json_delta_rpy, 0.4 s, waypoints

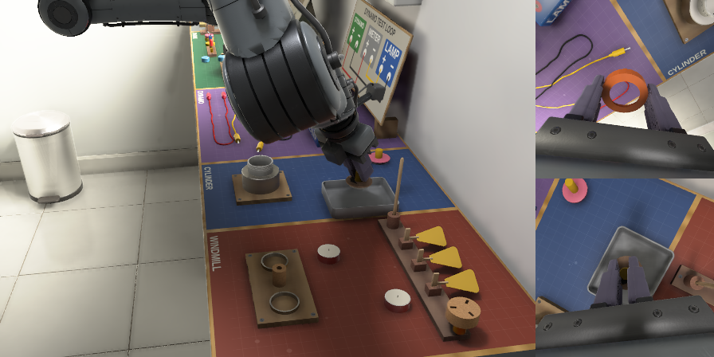R 427 -201 70, 51 5 -86, 11 -99 0, 14. L 401 111 156, 0 0 -100, -98 -21 0, 56. Base. Camera -263 -821 566, 53 69 -49, 79 -61 -2

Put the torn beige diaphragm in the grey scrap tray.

{"right": {"position": {"x": 1.0, "y": -0.2, "z": -3.6}, "rotation": {"roll": 0.1, "pitch": 0.0, "yaw": -0.2}, "grip": 0.10}, "left": {"position": {"x": 0.0, "y": -0.1, "z": 0.0}, "grip": 0.49}, "base": {"forward": 0.0, "left": 0.1, "turn_left": 0.0}}
